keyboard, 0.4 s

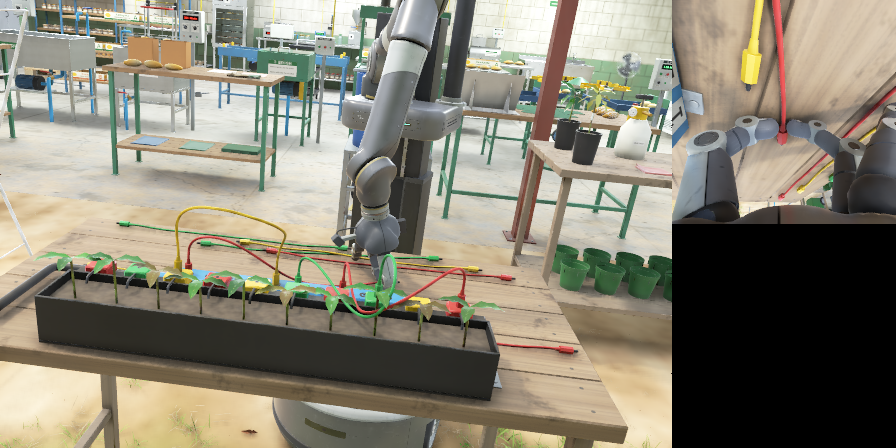R 155 567 1193, 20 97 12, -22 -7 97, 9, tips 0 -19 157, 30 125 157, 0 14 160, -30 125 157. Base. Camera 572, 3 34 94, 100 -9 0

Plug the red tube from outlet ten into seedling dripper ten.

> x9 thumb 0 2 0 middle 0 -5 -1 ring 0 -1 0
